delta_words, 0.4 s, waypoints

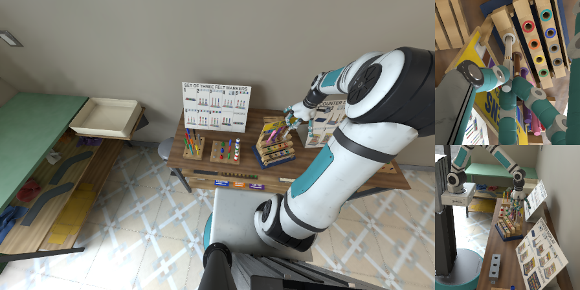R 395 608 489, -2 100 4, -86 0 -51, 7, tips 0 -10 146, 95 -31 143, 6 9 146, -8 11 146, -89 -29 145. Base. Camera 844, 0 86 51, 100 0 0

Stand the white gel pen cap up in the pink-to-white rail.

R down 11 close 7t500509494i505499496m493494495r506494495l500500500 B500500500
